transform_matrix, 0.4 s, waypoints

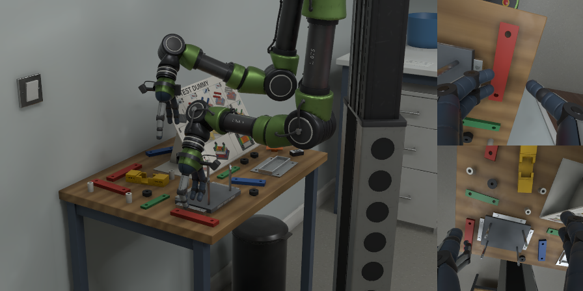R 466 -155 214, 0 0 -100, -25 -97 0, 126, tips 0 -75 146, 12 74 147, -12 74 147. L 392 60 69, 1 1 -100, 46 89 1, 42, tips 0 30 145, 12 -29 146, -12 -29 146. Base. Camera 363 1795 848, -3 -94 -34, -100 3 0
right matrix: 0.969 -0.248 0.000 0.466 -0.248 -0.969 -0.003 -0.155 0.001 0.002 -1.000 0.214; gripper: 0.126; thumb: 0.000 -0.075 0.146; index: 0.012 0.074 0.147; middle: -0.012 0.074 0.147
left matrix: -0.886 0.463 0.009 0.392 0.463 0.886 0.006 0.060 -0.005 0.010 -1.000 0.069; gripper: 0.042; thumb: 0.000 0.030 0.145; index: 0.012 -0.029 0.146; middle: -0.012 -0.029 0.146
base: 0.000 0.000 0.000

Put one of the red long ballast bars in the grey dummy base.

right matrix: 0.969 -0.248 0.000 0.466 -0.248 -0.969 -0.003 -0.155 0.001 0.003 -1.000 0.214
left matrix: -0.823 0.567 -0.001 0.380 0.567 0.823 -0.002 0.048 -0.001 -0.002 -1.000 0.068; thumb: 0.000 0.030 0.146; index: 0.012 -0.029 0.147; middle: -0.012 -0.029 0.147
base: 0.000 0.000 0.001
